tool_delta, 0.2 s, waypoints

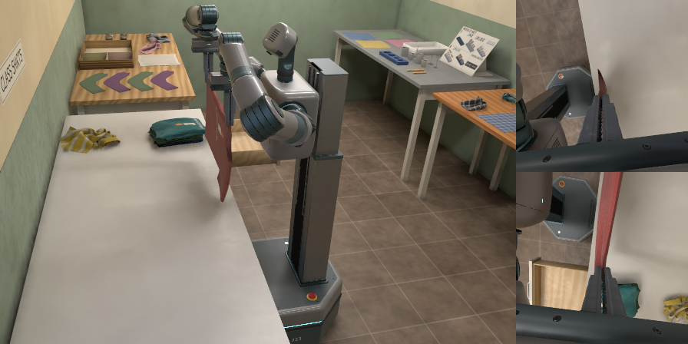R -179 638 1914, 0 100 0, -97 0 -24, 4. L -70 640 1489, -1 100 0, -97 -1 -23, 3. Base. Camera 1805, 2 49 87, 100 -4 0

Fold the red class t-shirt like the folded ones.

R501493497500500500497 L502493497501500500497 B500500500
